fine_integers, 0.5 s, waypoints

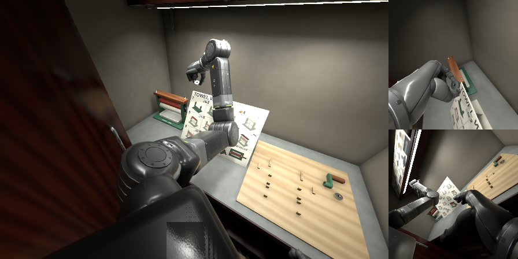R 198 -21 182, -28 96 6, 96 27 3, 96, tips 15 -12 123, 21 106 124, 4 106 125, -13 107 122, -28 104 102. L 348 672 330, 20 28 -94, 51 -85 -15, 12, tips 16 -28 124, 16 -65 125, 7 -45 63, -10 -43 56, -22 -42 51. Base. Head 63 41. Camera 28 76 591, 34 67 -66, 89 -45 0
19779,-2088,18167,-9452,-12983,-10486,9600,1495,-1203,12307,2110,10565,12424,396,10633,12532,-1253,10669,12162,-2813,10437,10222,34830,67157,32950,-27917,-7410,-3900,1193,1625,-2837,12439,1567,-6528,12549,664,-4532,6274,-1029,-4302,5620,-2184,-4170,5127,0,0,0,10995,7204

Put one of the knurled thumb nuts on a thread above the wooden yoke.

19735,-2048,18168,-9437,-12971,-10493,9600,1492,-1201,12307,2112,10562,12425,393,10631,12533,-1256,10666,12164,-2815,10434,10224,30964,76389,28647,-28289,-10963,-1386,0,1721,-4033,12136,1695,-5419,12273,665,-4460,6240,-1064,-4257,5567,-2111,-4081,5201,-4,0,2,10989,7204
